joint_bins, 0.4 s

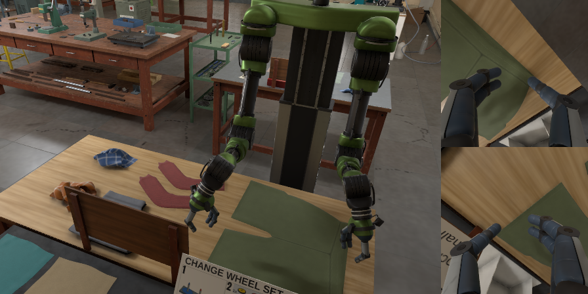R joints -6 22 86 -26 -77 -139, 649 -213 946, -1 0 -100, -80 59 0, 45, tips 0 -32 146, 12 30 147, -12 30 147. L joints 5 8 105 -20 -78 -150, 555 300 940, -1 0 -100, 80 60 -1, 44, tips 0 31 145, 12 -30 147, -12 -30 147. Torso joints 695. Base. Camera 1462 152 1832, -79 -30 -53, -37 93 3

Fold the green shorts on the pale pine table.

119 153 66 133 171 123 91 128 128 128 128 128 128 128 128 128 122 140 90 136 158 119 90 128 128 128 128 128 128 128 128 128 128 128 128 128
